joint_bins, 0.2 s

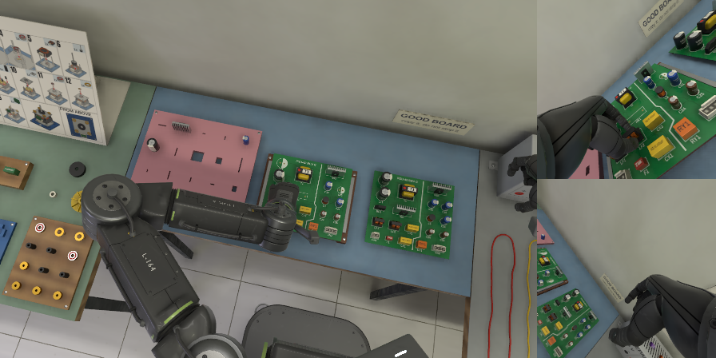R joints 153 59 -122 121 103 -69 44, 439 -200 356, 0 0 -100, 97 26 0, 29, tips 13 10 104, 12 68 105, 6 37 63, -8 34 56, -18 32 50. L joints 89 55 -114 138 32 -75 97, 417 157 48, 1 -1 -100, -100 0 -1, 5, tips 13 -27 104, 13 -52 105, 6 -37 54, -8 -36 48, -18 -34 44. Torso joints 668. Base. Camera 152 145 1009, 31 7 -95, 22 -98 0

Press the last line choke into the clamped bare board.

128 128 128 128 128 128 128 93 128 128 128 128 128 128 128 128 128 128 128 128 128 128 128 127 127 128 127 127 128 129 0 128 128 128 128 128 128 128 128 128 128 128 128 128 128 128 128 128 128 128
